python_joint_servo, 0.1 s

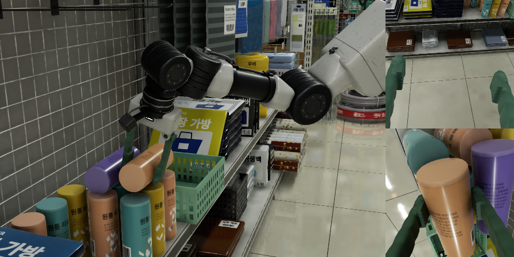R joints 83 15 -8 67 -16 -106 -33, 762 -462 215, 9 -36 -93, 66 -68 32, 59. L joints 98 117 -53 118 -33 47 -110, 468 490 526, 53 -66 -53, -82 -56 -12, 124. Torso joints 268. Camera 1089 454 571, -42 -87 -27, -90 44 -1
right.servo_j([1.453, 0.269, -0.132, 1.176, -0.272, -1.859, -0.571])
right.gripper.move(0.059)
left.servo_j([1.713, 2.034, -0.928, 2.055, -0.583, 0.826, -1.919])
left.gripper.move(0.124)
torso.move(0.268)

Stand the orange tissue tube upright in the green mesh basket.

right.servo_j([1.360, 0.308, -0.124, 1.391, -0.252, -1.872, -0.514])
right.gripper.move(0.054)
